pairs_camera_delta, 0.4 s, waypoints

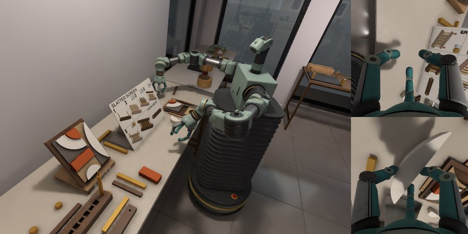R -136 -206 1580, -11 81 58, 86 36 -35, 50, tips 0 -37 146, 27 18 146, -24 18 146. L 5 100 1103, -66 66 37, -69 -32 -66, 47, tips 0 31 146, 27 -16 146, -27 -16 146. Base. Camera 827, 11 -81 -57

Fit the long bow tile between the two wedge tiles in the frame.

R: position x=+2 y=-6 z=-5 rotation rx=+0.0 ry=+0.1 rz=-0.2 grip=-15 thumb thumb_x=+0 thumb_y=+9 thumb_z=-2 index index_x=-4 index_y=-5 index_z=-2 middle middle_x=+3 middle_y=-7 middle_z=-2 | L: position x=+0 y=+0 z=+0 grip=+1 thumb thumb_x=+0 thumb_y=+0 thumb_z=+0 index index_x=+0 index_y=+0 index_z=+0 middle middle_x=+1 middle_y=+0 middle_z=+0 | base forward=+0 left=+0 turn_left=+0.0
